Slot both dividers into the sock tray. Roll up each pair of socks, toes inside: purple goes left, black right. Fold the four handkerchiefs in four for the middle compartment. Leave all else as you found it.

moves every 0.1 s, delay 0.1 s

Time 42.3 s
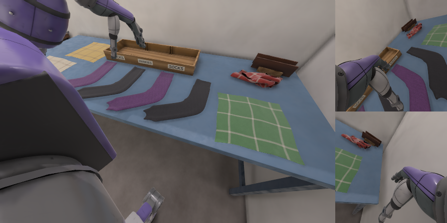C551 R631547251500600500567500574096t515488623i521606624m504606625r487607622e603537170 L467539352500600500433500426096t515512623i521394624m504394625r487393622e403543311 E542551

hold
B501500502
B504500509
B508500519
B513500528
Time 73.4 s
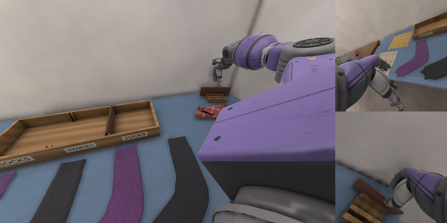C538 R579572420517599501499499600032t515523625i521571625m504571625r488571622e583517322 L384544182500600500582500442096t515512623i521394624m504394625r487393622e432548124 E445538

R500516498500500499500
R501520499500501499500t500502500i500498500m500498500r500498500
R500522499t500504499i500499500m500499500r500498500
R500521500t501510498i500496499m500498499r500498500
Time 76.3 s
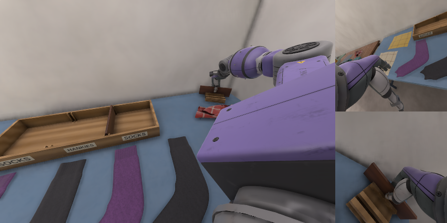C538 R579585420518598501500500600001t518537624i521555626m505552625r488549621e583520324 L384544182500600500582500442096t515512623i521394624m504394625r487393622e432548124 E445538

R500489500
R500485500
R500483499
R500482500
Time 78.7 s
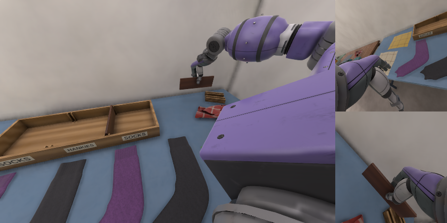C538 R535559394515598508453500588002t517537624i521555626m504553625r488550622e589507313 L384544182500600500582500442096t515512623i521394624m504394625r487393622e432548124 E445538

R456499478499485500500
R455499478499486501500
R456499479500486501500
R455499479500485501500
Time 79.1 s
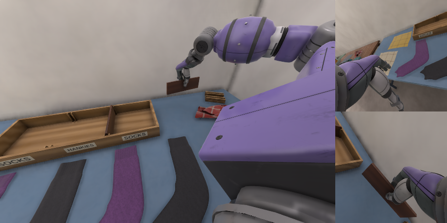C538 R516559384513599510435501576002t517537624i521555626m504553625r488550622e586511318 L384544182500600500582500442096t515512623i521394624m504394625r487393622e432548124 E445538

R456499478499485500500
R457499478499486500500
R456500478500485501500
R455499479500485501500t495525489m500496498r501494497
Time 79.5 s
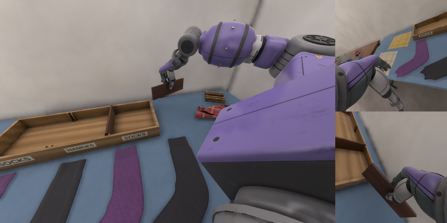C538 R496558375511599513420501559002t517537624i521555626m504553625r488550622e578521327 L384544182500600500582500442096t515512623i521394624m504394625r487393622e432548124 E445538

R456499479500486500500
R456499479500486500500e459541521
R455499478500485501500
R456499478500485501500
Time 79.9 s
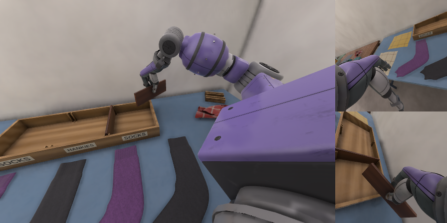C538 R479558367508599514410501543002t517537624i521554626m504553625r487550622e566535334 L384544182500600500582500442096t515512623i521394624m504394625r487393622e432548124 E445538

R456500478499486500500
R455499479499486500500
R456499479500486501500
R457499479500486501500
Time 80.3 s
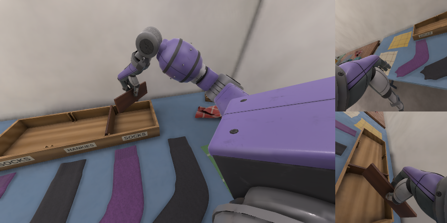C538 R457558356503599515402500519002t517537624i521554626m504553625r487550622e541547340 L384544182500600500582500442096t515512623i521394624m504394625r487393622e432548124 E445538

R457499479500485500500
R456499479500485500500t494525488
R455500480500486501500
R455501482500488501500
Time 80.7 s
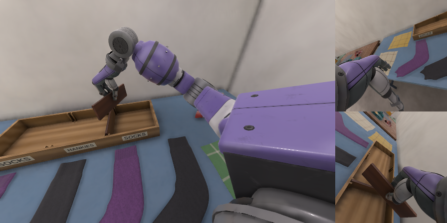C538 R438558347500599515400500497002t516537624i521554626m504553625r487550622e522549339 L384544182500600500582500442096t515512623i521394624m504394625r487393622e432548124 E445538

R455502483500489501500
R455503485500490501500
R453504485500490501500
R454504486500491500500
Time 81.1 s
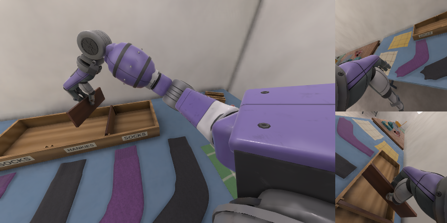C538 R417559340497599514402500480002t516536624i521554626m504553625r487550622e503547333 L384544182500600500582500442096t515512623i521394624m504394625r487393622e432548124 E445538

R454504486500490500500
R453505486500490501500t494525489m500497499r501493496
R458507488500491501500
R464510490500493501500
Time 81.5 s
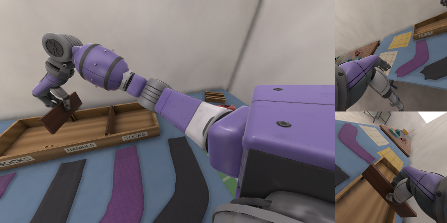C538 R399561335495599513406500467002t516536624i521554626m504553625r487550622e489543326 L384544182500600500582500442096t515512623i521394624m504394625r487393622e432548124 E445538

R478514494500496501500
R492516498
R499511501
hold
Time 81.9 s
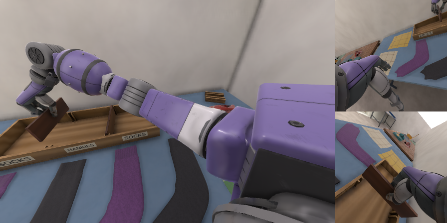C538 R389566332494599513408500460002t515536624i521554626m504553625r487549621e480541319 L384544182500600500582500442096t515512623i521394624m504394625r487393622e432548124 E445538

hold
hold
hold
R500502500
R500503500500499501500
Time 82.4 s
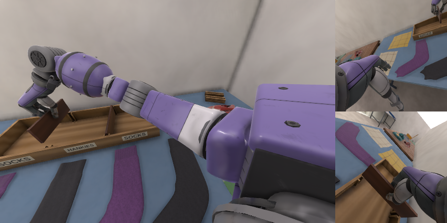C538 R389568332494599513408499461002t515536624i521554626m504553625r487549621e480542319 L384544182500600500582500442096t515512623i521394624m504394625r487393622e432548124 E445538

R500505500501498501500
R499506501501498501500
R499507501501498501500
R499507500501498502500
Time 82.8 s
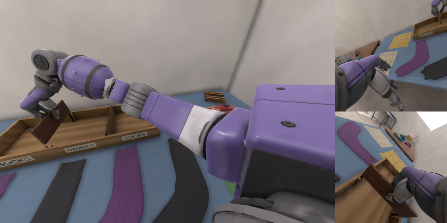C538 R388570332492599514409498458002t515536624i521554626m504553625r487549621e481544320 L384544182500600500582500442096t515512623i521394624m504394625r487393622e432548124 E445538

R500505500
R500503500
hold
R500501500500499500500
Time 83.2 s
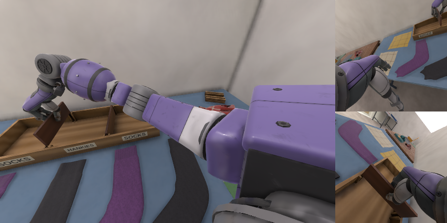C538 R388572332490598514410497457002t515536624i521554626m504553625r487549621e481545320 L384544182500600500582500442096t515512623i521394624m504394625r487393622e432548124 E445538

hold
hold
hold
R500502500
R500504500
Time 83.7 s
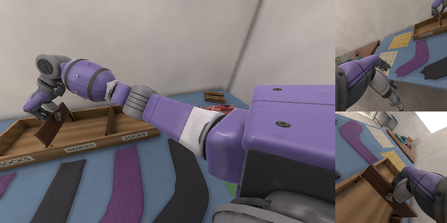C538 R388572332490598514410497456002t515536624i521554626m504553625r487549621e481545320 L384544182500600500582500442096t515512623i521394624m504394625r487393622e432548124 E445538

R500505500
R500505500
R500506500
R500506500
